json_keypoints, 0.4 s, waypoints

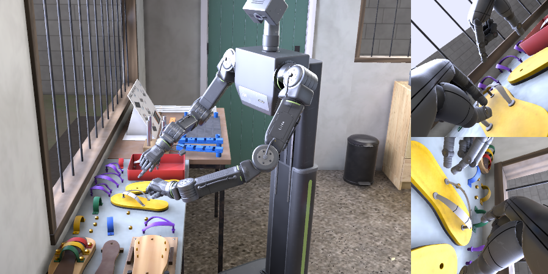R 530 -158 96, 38 -32 -87, 79 61 12, 56, tips 12 -8 104, 13 86 105, 5 36 62, -8 34 55, -18 33 50. L 557 -31 58, 26 -56 -79, -31 72 -61, 0, tips 12 -32 104, 13 -47 105, 5 -37 62, -8 -34 55, -18 -33 50. Base. Camera 1231 1521 894, -47 -81 -34, -87 50 1
{"right": {"points": [484.5, -119.8, 200.3, 500.2, -180.8, 91.3, 560.2, -134.6, 100.8], "thumb": [12.3, -7.8, 104.1], "index": [13.0, 86.1, 104.8], "middle": [5.0, 36.3, 62.4], "ring": [-8.4, 33.7, 55.3], "little": [-18.1, 32.8, 49.8]}, "left": {"points": [526.7, 36.0, 152.6, 554.2, -23.9, 51.8, 560.5, -38.3, 64.1], "thumb": [12.3, -31.7, 104.4], "index": [13.4, -47.2, 105.4], "middle": [5.4, -36.6, 62.4], "ring": [-8.4, -33.7, 55.3], "little": [-17.9, -33.2, 50.2]}, "base": [0.0, 0.0, 0.000]}

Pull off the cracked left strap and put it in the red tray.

{"right": {"points": [562.5, -41.1, 177.2, 568.1, -114.5, 75.0, 630.2, -69.8, 74.9], "thumb": [12.3, -8.2, 103.8], "index": [12.8, 86.3, 105.3], "middle": [4.8, 36.3, 62.5], "ring": [-8.5, 33.8, 55.3], "little": [-17.5, 32.9, 49.0]}, "left": {"points": [526.3, 36.8, 152.7, 553.7, -23.2, 51.9, 560.0, -37.7, 64.2], "thumb": [12.2, -31.2, 104.3], "index": [13.4, -47.5, 105.5], "ring": [-8.5, -33.5, 56.1], "little": [-17.7, -33.2, 50.5]}}
